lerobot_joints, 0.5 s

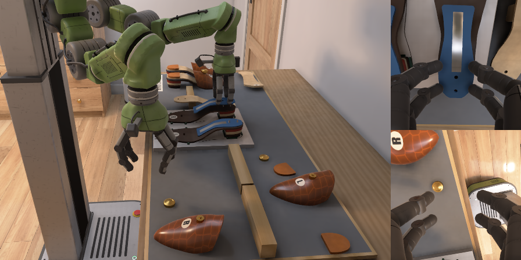R joints 60 -46 92 70 116 153 -111, 241 -471 124, 0 0 -100, -97 23 0, 56, tips 18 -36 147, 18 36 147, -18 36 147, -18 -36 146. L joints -34 -1 68 40 51 -137 -4, 471 -65 96, 1 1 -100, 0 100 1, 33, tips 19 24 146, 18 -26 147, -18 -26 147, -18 27 146. Torso joints 704. Base. Camera 281 -1136 565, 8 87 -48, 100 -9 1
{"right_j1.pos": 59.9, "right_j2.pos": -46.4, "right_j3.pos": 91.6, "right_j4.pos": 69.5, "right_j5.pos": 116.2, "right_j6.pos": 152.8, "right_j7.pos": -110.8, "right_grip.pos": 44, "right_thumb_x.pos": 18.4, "right_thumb_y.pos": -35.8, "right_thumb_z.pos": 146.6, "right_index_x.pos": 18.4, "right_index_y.pos": 36.0, "right_index_z.pos": 146.8, "right_middle_x.pos": -18.4, "right_middle_y.pos": 35.7, "right_middle_z.pos": 146.8, "right_ring_x.pos": -18.4, "right_ring_y.pos": -36.1, "right_ring_z.pos": 146.5, "left_j1.pos": -34.3, "left_j2.pos": -0.6, "left_j3.pos": 67.7, "left_j4.pos": 40.4, "left_j5.pos": 51.1, "left_j6.pos": -137.1, "left_j7.pos": -3.8, "left_grip.pos": 26, "left_thumb_x.pos": 18.7, "left_thumb_y.pos": 23.6, "left_thumb_z.pos": 146.3, "left_index_x.pos": 18.4, "left_index_y.pos": -25.5, "left_index_z.pos": 146.6, "left_middle_x.pos": -18.4, "left_middle_y.pos": -25.7, "left_middle_z.pos": 146.6, "left_ring_x.pos": -18.4, "left_ring_y.pos": 26.6, "left_ring_z.pos": 146.4, "t1.pos": 704.3, "forward.pos": 0.0, "left.pos": 0.0, "turn_left.pos": 0.0}

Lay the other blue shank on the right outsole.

{"right_j1.pos": 59.9, "right_j2.pos": -46.3, "right_j3.pos": 91.5, "right_j4.pos": 69.4, "right_j5.pos": 116.2, "right_j6.pos": 152.8, "right_j7.pos": -110.8, "right_grip.pos": 45, "right_thumb_x.pos": 18.4, "right_thumb_y.pos": -35.6, "right_thumb_z.pos": 146.5, "right_index_x.pos": 18.4, "right_index_y.pos": 36.3, "right_index_z.pos": 146.8, "right_middle_x.pos": -18.4, "right_middle_y.pos": 36.0, "right_middle_z.pos": 147.0, "right_ring_x.pos": -18.4, "right_ring_y.pos": -36.1, "right_ring_z.pos": 146.5, "left_j1.pos": -34.7, "left_j2.pos": -1.6, "left_j3.pos": 66.9, "left_j4.pos": 42.3, "left_j5.pos": 49.2, "left_j6.pos": -135.6, "left_j7.pos": -4.8, "left_grip.pos": 15, "left_thumb_x.pos": 18.7, "left_thumb_y.pos": 13.8, "left_thumb_z.pos": 143.1, "left_index_x.pos": 18.4, "left_index_y.pos": -8.8, "left_index_z.pos": 141.5, "left_middle_x.pos": -18.4, "left_middle_y.pos": -10.0, "left_middle_z.pos": 141.5, "left_ring_x.pos": -18.4, "left_ring_y.pos": 9.8, "left_ring_z.pos": 141.4, "t1.pos": 704.2, "forward.pos": 0.0, "left.pos": 0.1, "turn_left.pos": 0.0}
